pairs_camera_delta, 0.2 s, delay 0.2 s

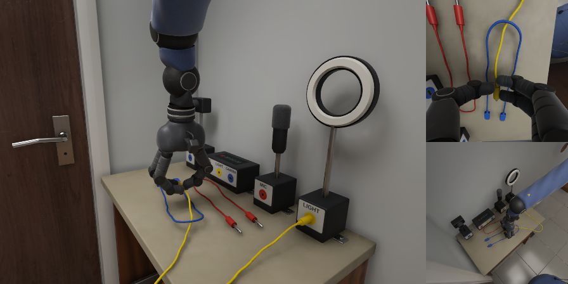R -77 114 612, -5 93 36, -93 10 -37, 4, tips 0 -15 158, 15 7 161, -15 15 160. Base. Camera 304, 2 -97 -23

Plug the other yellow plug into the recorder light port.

position x=+5 y=-15 z=+15 rotation rx=+5.7 ry=+16.0 rz=+3.3 grip=-4 thumb thumb_x=+0 thumb_y=+10 thumb_z=-5 index index_x=+0 index_y=-9 index_z=-5 middle middle_x=+0 middle_y=-8 middle_z=-4 | base forward=+0 left=+0 turn_left=+0.0
